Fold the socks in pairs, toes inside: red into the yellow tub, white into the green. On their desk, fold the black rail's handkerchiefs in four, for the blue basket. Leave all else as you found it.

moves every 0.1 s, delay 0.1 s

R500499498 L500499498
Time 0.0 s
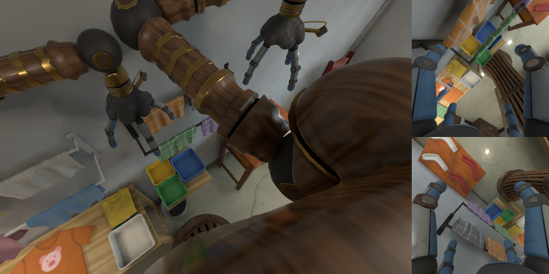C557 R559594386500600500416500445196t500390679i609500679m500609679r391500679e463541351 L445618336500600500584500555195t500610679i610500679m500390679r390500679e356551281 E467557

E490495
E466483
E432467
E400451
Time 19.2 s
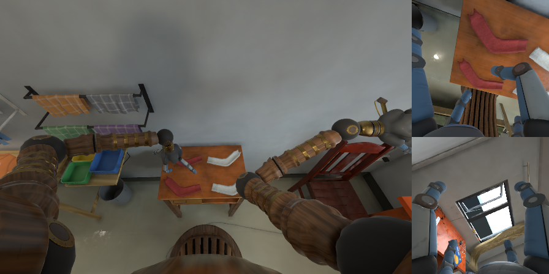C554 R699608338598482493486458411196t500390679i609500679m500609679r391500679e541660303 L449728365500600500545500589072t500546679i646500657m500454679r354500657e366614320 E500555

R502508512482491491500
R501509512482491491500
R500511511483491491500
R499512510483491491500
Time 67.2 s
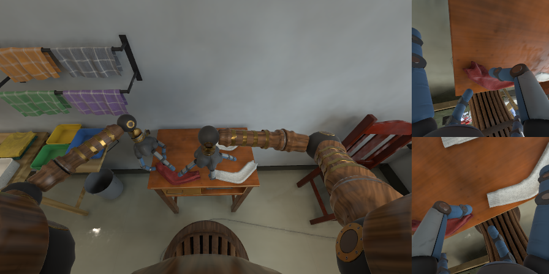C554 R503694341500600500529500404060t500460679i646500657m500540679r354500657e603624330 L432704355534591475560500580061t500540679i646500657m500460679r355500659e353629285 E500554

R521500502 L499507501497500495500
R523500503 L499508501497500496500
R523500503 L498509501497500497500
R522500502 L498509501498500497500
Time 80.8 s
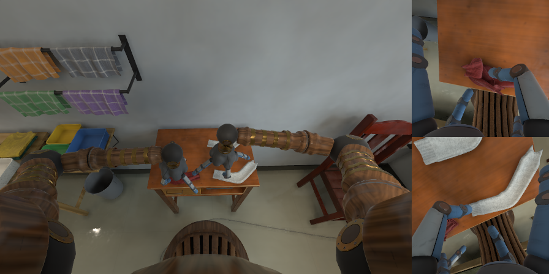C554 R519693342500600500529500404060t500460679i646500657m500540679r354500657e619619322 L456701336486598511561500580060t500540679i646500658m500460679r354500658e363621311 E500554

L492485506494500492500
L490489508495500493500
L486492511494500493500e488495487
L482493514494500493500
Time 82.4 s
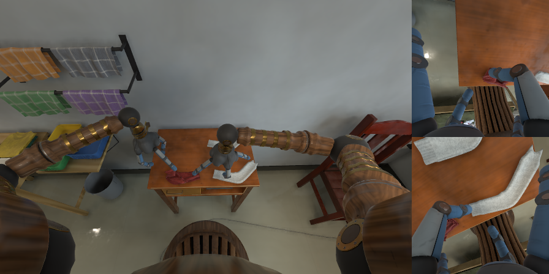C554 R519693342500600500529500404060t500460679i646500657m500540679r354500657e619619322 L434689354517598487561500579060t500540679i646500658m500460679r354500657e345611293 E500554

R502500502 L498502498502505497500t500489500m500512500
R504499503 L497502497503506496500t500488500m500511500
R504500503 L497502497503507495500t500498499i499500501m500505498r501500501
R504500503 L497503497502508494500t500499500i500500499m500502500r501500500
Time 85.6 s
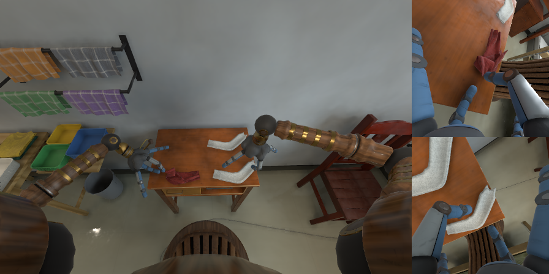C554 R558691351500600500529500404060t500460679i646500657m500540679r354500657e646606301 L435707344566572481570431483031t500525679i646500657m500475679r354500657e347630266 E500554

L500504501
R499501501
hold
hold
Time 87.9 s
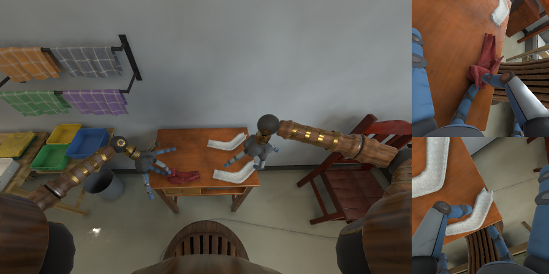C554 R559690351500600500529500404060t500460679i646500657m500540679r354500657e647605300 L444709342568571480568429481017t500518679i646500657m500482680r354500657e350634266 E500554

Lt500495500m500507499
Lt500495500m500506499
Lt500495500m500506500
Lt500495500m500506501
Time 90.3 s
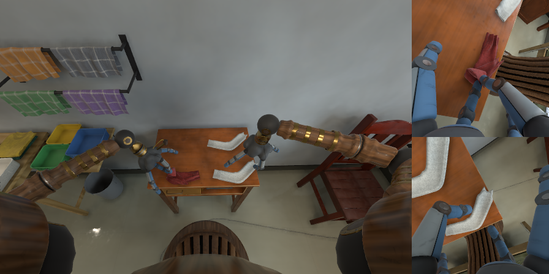C554 R559690351500600500529500404060t500460679i646500657m500540679r354500657e647605300 L447701341548586486583450476000t500511682i617500677m500493682r384500677e345624274 E500554

L507495500504500512500e504493523
L508496499504500512500
L508496499503500512500
L507497499503501513500
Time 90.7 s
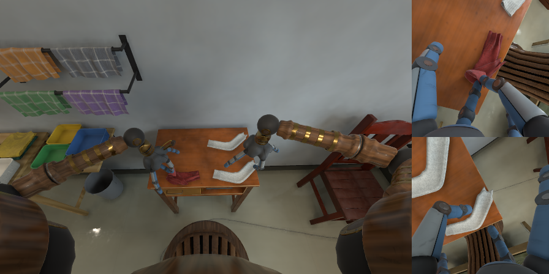C554 R559691351500600500529500404060t500460679i646500657m500540679r354500657e646606300 L450699341532594491591467474000t500511682i616500677m500493682r384500677e346621283 E500554

L508497499503501513500
L509498499504500513500
L509499499504500514500
L509500498504500514500
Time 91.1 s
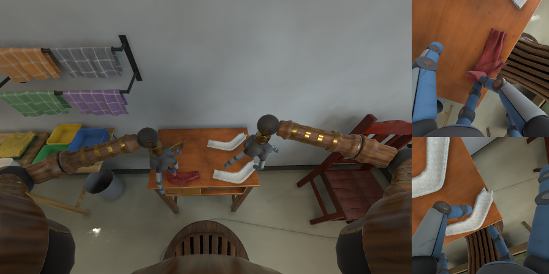C554 R559691351500600500529500404060t500460679i646500657m500540679r354500657e646606300 L453698340513599496595487472000t500511682i616500677m500493682r384500677e351618296 E500554

L509501499504500513500e528504536
L510502499504500513500e531506535
L510503498504500513500e534506535
L510505498503500513500e537504535
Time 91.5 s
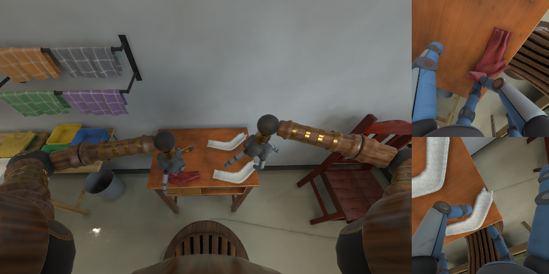C554 R559691351500600500529500404060t500460679i646500657m500540679r354500657e646605300 L457697339493600503596508472000t500511682i616500677m500493683r384500677e361619310 E500555

L510506498503500513500e539497540
L510506498503500513500e542489544
L509506498503500512500e544486542
L508507499503500512500e545485539
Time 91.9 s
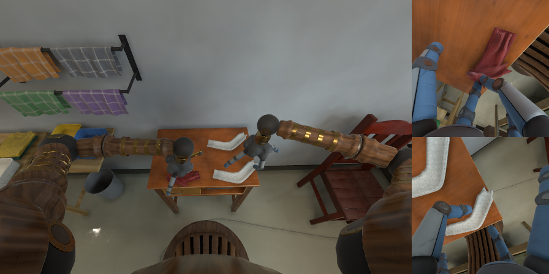C554 R559690351500600500529500404060t500460679i646500657m500540679r354500657e646605300 L461699338473596508592528473000t500511682i616500677m500493683r384500677e376617326 E500555

L508507499503500511500e548486535
L508507498503500511500e548488531
L507508498503500510500e549487528
L507509498502500510500e549489524
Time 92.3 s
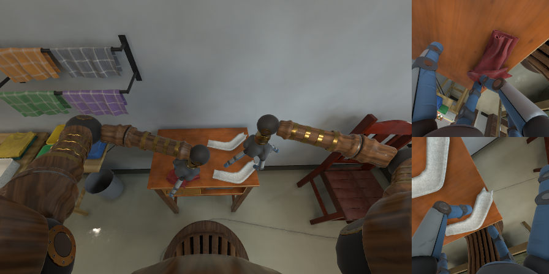C554 R559691351500600500529500404060t500460679i646500657m500540679r354500657e646606300 L464701337457589513586545475000t500511682i616500677m500493683r384500677e394610340 E500554

L506509499502500510500e548492519
L506510498502500509500e544496514
L505509499502500507500e539498510
L502505499501500504500
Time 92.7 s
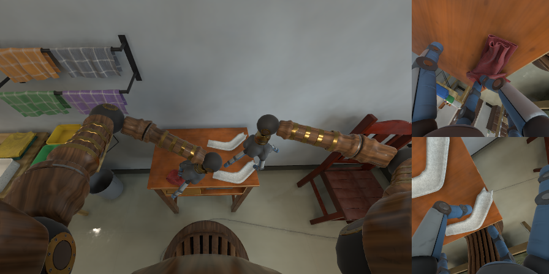C554 R559691351500600500529500404060t500460679i646500657m500540679r354500657e646606300 L467705336444581516578558477000t500511682i616500677m500493683r384500677e412606348 E500554

hold
L499501501500500500500
hold
hold
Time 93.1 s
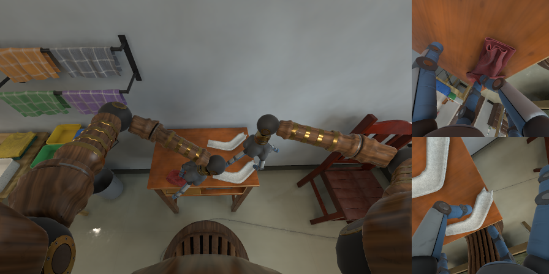C554 R559690351500600500529500404060t500460679i646500657m500540679r354500657e646605300 L467706336441579517576562478000t500511682i616500677m500493683r384500677e417606350 E500554

hold
hold
hold
L501501500e510497503
L504502499e516494505
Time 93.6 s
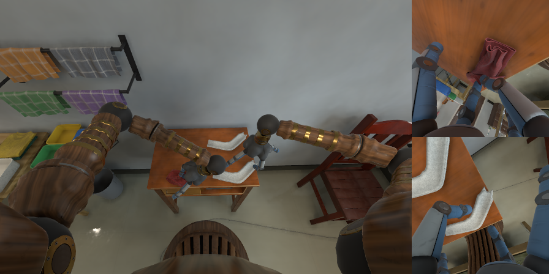C554 R559691351500600500529500404060t500460679i646500657m500540679r354500657e646605300 L467706336441579517576562478000t500511682i616500677m500493683r384500677e417606350 E500554

L505502499500501500500e518494505
L505502499e517494505
Le513496503
hold
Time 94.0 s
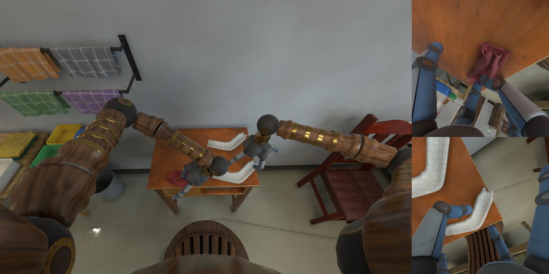C554 R559691351500600500529500404060t500460679i646500657m500540679r354500657e646605300 L470706335441579518575562477000t500511682i616500677m500493683r384500677e422603351 E500555

hold
hold
Lt500485491i503500498m500519490r497500499
Lt500497495i514500492m500505495r485500492
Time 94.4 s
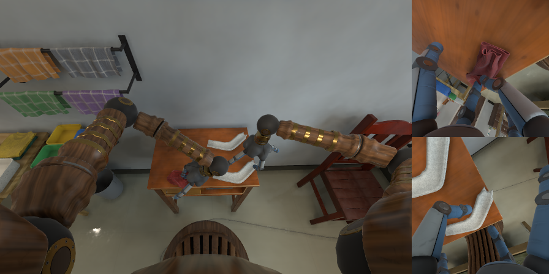C554 R559691351500600500529500404060t500460679i646500657m500540679r354500657e646606300 L470706336441579518575562477000t500511682i616500677m500493683r384500677e423603352 E500554

Lt500507496i517500491m500489498r476500485
Lt500512498i522500486m500483497r478500486
Lt500513499i518500487m500479498r484500489
Lt500508500i513500489m500487499r490500492
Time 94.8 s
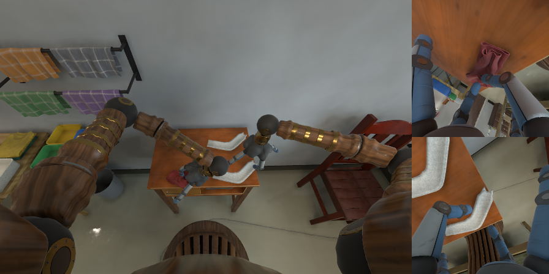C554 R559691351500600500529500404060t500460679i646500657m500540679r354500657e646606300 L470706336441579518575562477016t500520679i636500666m500484679r361500663e423603352 E500554

Lt500502500m500495500
Lr498500498
Lt500499500m500501500r498500498
Li501500500m500501500
L500500500r497500497
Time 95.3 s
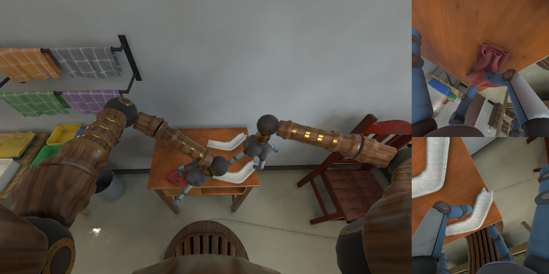C554 R559691351500600500529500404060t500460679i646500657m500540679r354500657e646606300 L470706336441579518575562477029t500524679i646500657m500476679r356500660e423603352 E500554

L501499500
L502497500
L503495500e513493504
L503496499e514491505
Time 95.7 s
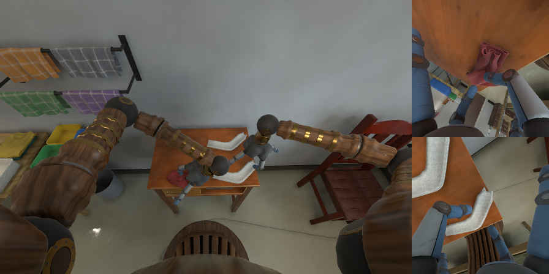C554 R559691351500600500529500404060t500460679i646500657m500540679r354500657e646606300 L471705335441579518575562477028t500524679i646500657m500476679r356500660e423602352 E500554

hold
hold
hold
L499495502499500496500
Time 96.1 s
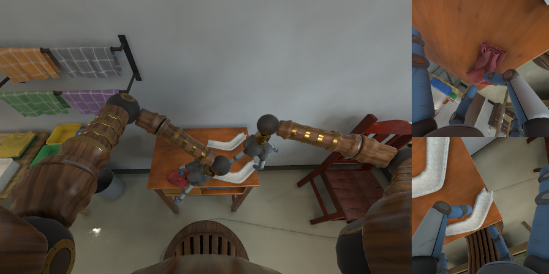C554 R559691351500600500529500404060t500460679i646500657m500540679r354500657e646605300 L472704335441579518575562477028t500524679i646500657m500476679r356500660e425599353 E500554

L499490502498500492500
L498488503497499490500
L497487503497499489500
L497487505497500489500
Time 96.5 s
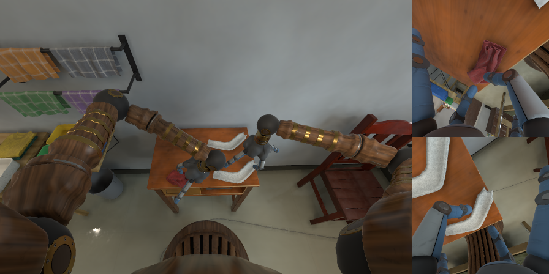C554 R559691351500600500529500404060t500460679i646500657m500540679r354500657e646605300 L472699336450585515582552476028t500524679i646500657m500476679r356500660e417596353 E500554

L497488505497500488500
L495488507496499488500
L492488508496500488500
L487489510496500488500
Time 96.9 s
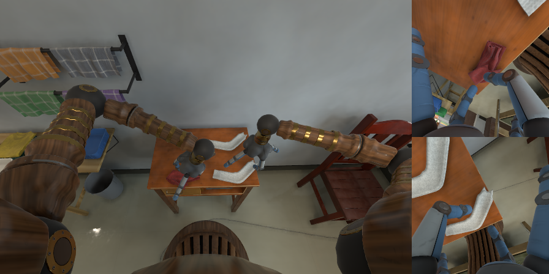C554 R559691351500600500529500404060t500460679i646500657m500540679r354500657e646605300 L471694338466594510590535474028t500524679i646500657m500476679r356500660e401589351 E500555

L483489512497500488500
L480490514497500488500e454490478
L477490515497500488500
L475491516496500489500
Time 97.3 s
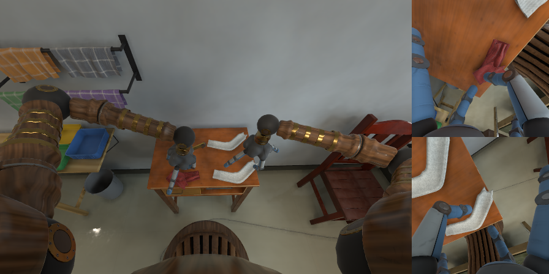C554 R559691351500600500529500404060t500460679i646500657m500540679r354500657e646606300 L465689343483598506594517472028t500524679i646500657m500476679r356500660e380583343 E500554

L473493517496500489500
L472494518497499490500
L472495517497499490500
L474496517498500491500
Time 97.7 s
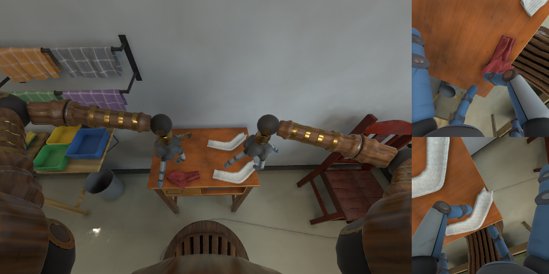C554 R559691351500600500529500404060t500460679i646500657m500540679r354500657e646606300 L454685350499600500596501472028t500524679i646500657m500476679r356500660e361578329 E500555

L476497515498500492500
L485499509
L494501504
hold
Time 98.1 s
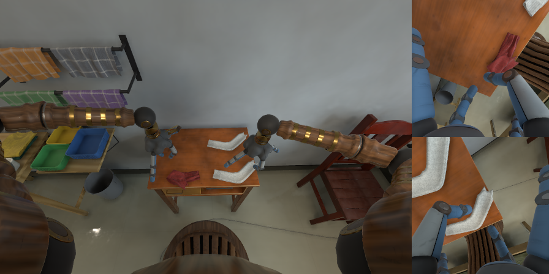C554 R559691351500600500529500404060t500460679i646500657m500540679r354500657e647606300 L447683355508600498596491472028t500524679i646500657m500476679r356500660e351576319 E500555

L500501501500500500500
R497501500t500503500m500497500 L499501501
R489500496501499501500t500508500m500492500
R480500492503498501500t500512500m500488500
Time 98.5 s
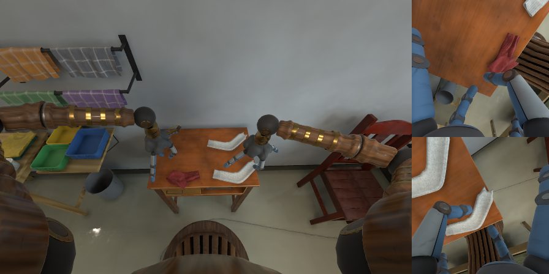C554 R558691351500600500529500404057t500462679i646500657m500538679r354500657e646606300 L447683355508600498596491472028t500524679i646500657m500476679r356500660e350576319 E500554

R476501489503498501500t500506500m500495500
R475502489503499501500t500504498i498500502m500493497r502500501
R475502489503499502500t500502500i501500500m500498500r501500500
R474501489503498502500t500502499i500500501m500497499
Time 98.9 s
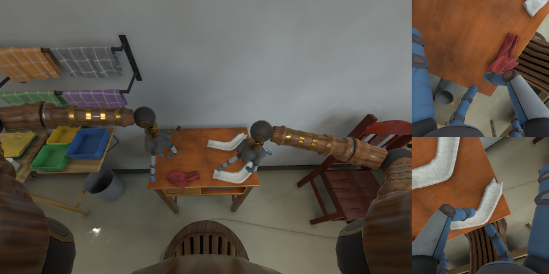C554 R548691346498600505531505405038t500471678i645500658m500529678r355500659e643609302 L447683355508600498596491472028t500524679i646500657m500476679r356500660e351576319 E500555

R473501489504498502500t500506498i496500503m500492497r503500503
R472502488504498502500t500510495i493500506m500485493r504500504e492514500
R472502488504498502500t500510496i492500506m500485493r508500506e491515500
R472502488504497502500t500496503i504500497m500506504r497500497e490513502
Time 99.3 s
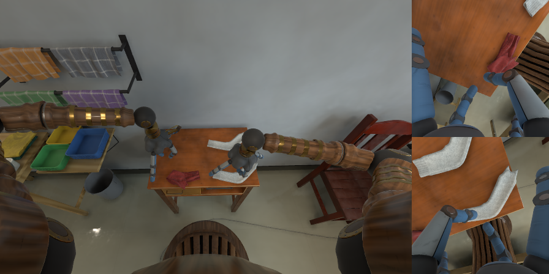C554 R537691341495599511533512406020t500479675i641500662m500518674r358500661e639614304 L447683355508600498596492472028t500524679i646500657m500476679r356500660e351576319 E500554

R471502489504497502500t500494503i505500496m500507504r495500496
R471502489504498502500t500500501i500500499m500501501r499500500
R471502489504498502500t500499501i502500498m500502501r498500498
R471503489504498503500t500502499i499500501m500497499r503500502
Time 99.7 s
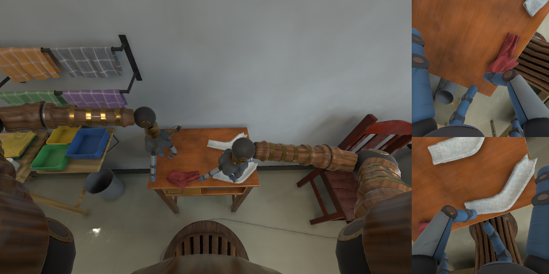C554 R525691336492598517536519409024t500477677i642500661m500520676r357500660e632620308 L447683355508600498596492472028t500524679i646500657m500476679r356500660e351576319 E500554

R472503489505497503500t500496502i504500496m500506503r497500497e487514501
R472503489505497502500e486515501
R472503490504498502500i502500498
R472504490504498503500
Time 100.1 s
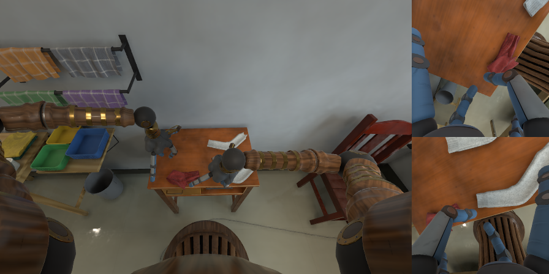C554 R512692331488597523539526412031t500474678i645500658m500525678r355500658e624627311 L447683355508600498596492472028t500524679i646500657m500476679r356500660e351576319 E500555

R473504491505497503500
R473503491505497502500
R474504492505498502500e484513501
R474504492504498503500e486513499
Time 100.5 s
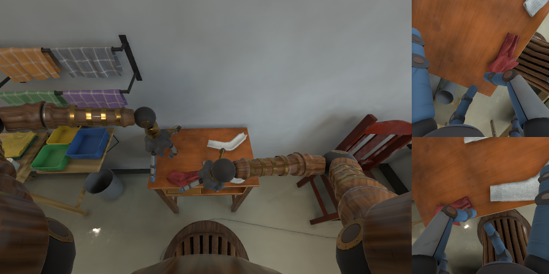C554 R501693327483594529541534415032t500474679i646500657m500526678r355500658e615632314 L447684355508600498596492472028t500524679i646500657m500476679r356500660e351576319 E500555

R475504493504497503500e487510500
R476505494505497502500
R477506494506498502500
R478507494507498501500
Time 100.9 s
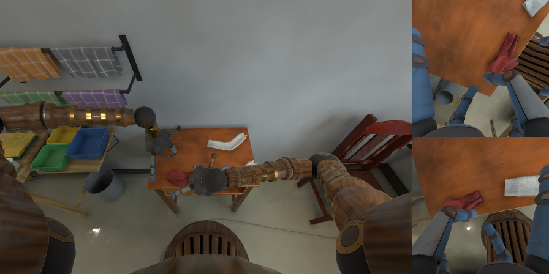C554 R490695324479591535543541420032t500474679i646500657m500526678r355500658e607638315 L447683355508600498596492472028t500524679i646500657m500476679r356500660e351576319 E500554

R478512495508498500500
R478517495509498499500e479512500
R480521494510497499500e480512498
R482523495509497499500e482510498
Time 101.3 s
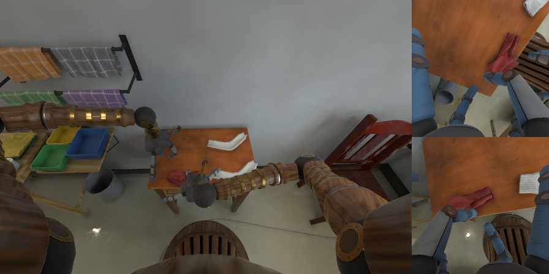C554 R481700322478586546546550427032t500474679i646500657m500526678r354500658e596643316 L447683355508600498596492472028t500524679i646500657m500476679r356500660e351576319 E500554

R484524496509498499500
R485524497508498499500
R486523498507498500500
R488521501506499500500
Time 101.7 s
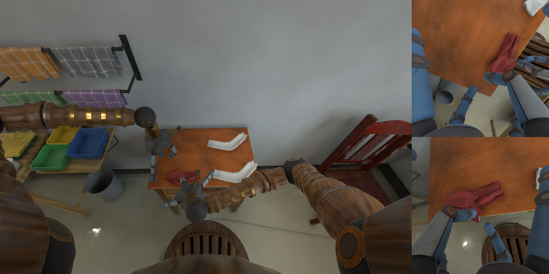C554 R474710320478580556549558435032t500474679i646500657m500526678r354500658e587648316 L447683355508600498596492472028t500524679i646500657m500476679r356500660e351576319 E500555

R491519504
R493517507e499503497
R496511506
hold
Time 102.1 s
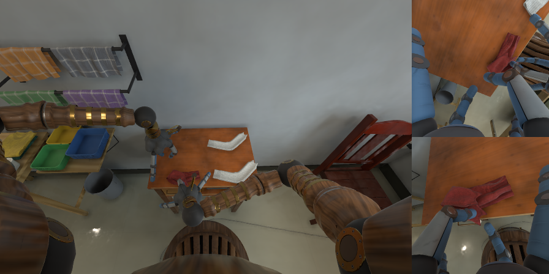C554 R471717322478578559549561438032t500474679i646500657m500526678r354500658e583650315 L447683355508600498596492472028t500524679i646500657m500476679r356500660e351576319 E500554

R499501501
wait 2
Rt500501500
Rt500505500m500496500
hold
Rt500505500m500496500
Rt500506499m500495500
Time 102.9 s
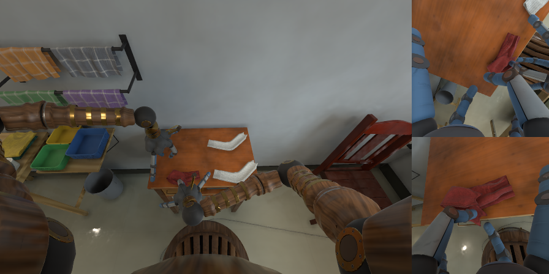C554 R471717322478578559549561438028t500477679i646500657m500524679r354500658e583650314 L447683355508600498596492472028t500524679i646500657m500476679r356500660e351576319 E500554

Rt500506499
Rt500501499m500495500
Rm500495500
Rm500495500
